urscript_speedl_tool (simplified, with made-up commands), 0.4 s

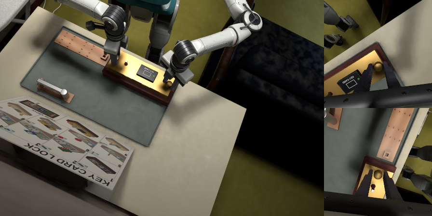R -42 944 515, 0 100 0, 23 0 97, 34. L 187 945 411, -1 100 0, 67 0 -74, 34. Base. Camera 1044, 15 94 30, 99 -16 0

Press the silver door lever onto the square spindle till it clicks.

right: speedl(in_tool([0.009, -0.010, -0.045, -0.01, 0.02, -0.06]), a=5)
right: rq_move(185)
left: speedl(in_tool([-0.006, 0.001, -0.046, 0.00, 0.01, -0.10]), a=5)
left: rq_move(184)
set_base([0.000, 0.000, 0.000])
